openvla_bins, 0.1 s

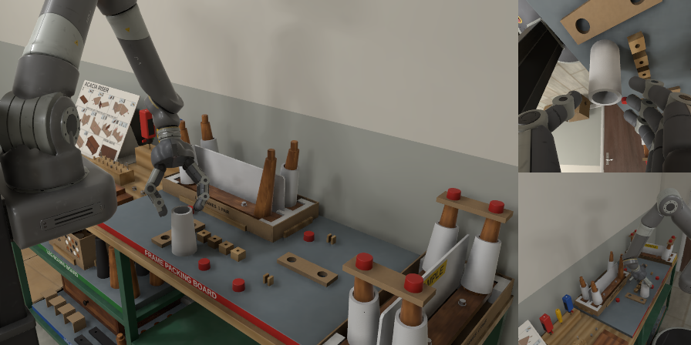R -204 85 1285, 18 98 -10, 95 -14 28, 70, tips 0 -48 175, 30 45 178, 0 45 178, -30 45 178. Base. Camera 1515, 0 -92 -39

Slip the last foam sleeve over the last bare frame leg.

129 132 129 128 128 128 118 128 128 128 128 128 128 128 128 128 128 128 128 128 128 128
